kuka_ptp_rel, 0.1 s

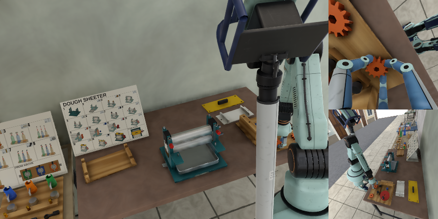R joints 27 23 133 10 14 -149, 298 -176 26, 4 -5 -100, -38 92 -6, 37, tips 0 -34 146, 8 5 146, -31 17 146. Torso joints 251. Base. Camera -491 597 978, 80 -21 -57, -31 -95 -10

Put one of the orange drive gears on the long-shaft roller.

PTP_REL {A1 0.15, A2 -1.72, A3 -0.52, A4 -0.52, A5 2.73, A6 0.97}
GRIP(21.6)
